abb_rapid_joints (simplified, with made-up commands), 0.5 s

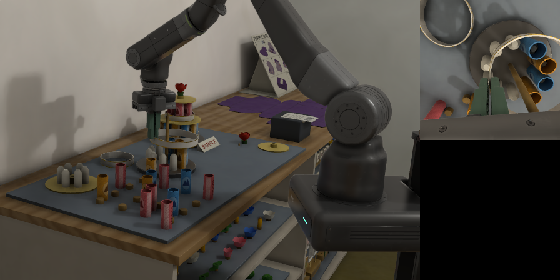R joints 36 54 70 0 56 31, 499 -403 115, 0 0 -100, -92 -39 0, 3. Torso joints 474. Base. Camera 524 1281 595, -11 -95 -28, -99 9 5
MoveAbsJ [36.3,53.7,69.7,0.0,56.4,30.7], v10, fine, tool0;
g_MoveTo 3.1;
Set_torso [474.4];
Set_base [0.0,0.0,0.0];

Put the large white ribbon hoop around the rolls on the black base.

MoveAbsJ [35.6,55.1,69.1,0.0,55.6,31.9], v30, fine, tool0;
g_MoveTo 0.0;
